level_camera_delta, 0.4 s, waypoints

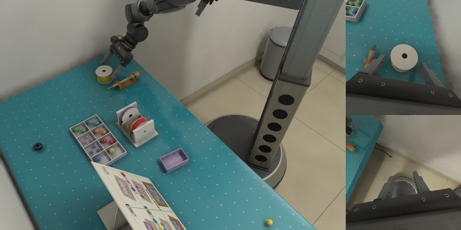R 116 713 1190, -41 91 9, 21 0 98, 50. L -279 871 975, -63 67 -38, -52 1 86, 94. Base. Camera 1692, 0 77 64, 100 0 0

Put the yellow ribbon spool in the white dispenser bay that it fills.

R500500500 L486524491500501501500 B500500500
